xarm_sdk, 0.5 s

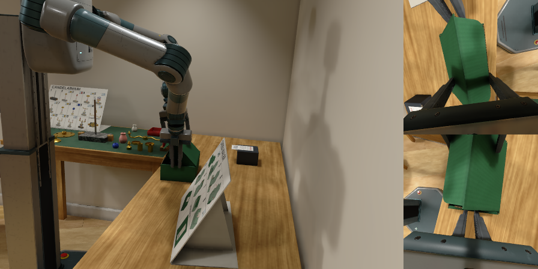R 485 74 85, 2 24 -97, 100 -8 0, 20. L 481 241 133, 19 -2 -98, -98 8 -19, 99. Base. Camera 569 -1349 610, 1 97 -26, 100 0 6
right.set_servo_cartesian([484.8, 73.9, 85.2, 179.9, -14.2, 85.3])
right.set_gripper_position(131)
left.set_servo_cartesian([480.7, 241.5, 132.5, -169.1, -0.1, -94.5])
left.set_gripper_position(656)
base.move(0.0, 0.0, 0.0)

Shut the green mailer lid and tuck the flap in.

right.set_servo_cartesian([484.1, 73.2, 79.3, 179.9, -13.7, 85.3])
right.set_gripper_position(132)
left.set_servo_cartesian([493.0, 240.7, 106.7, -167.1, -0.1, -94.5])
left.set_gripper_position(585)
base.move(-0.1, 0.0, 0.0)
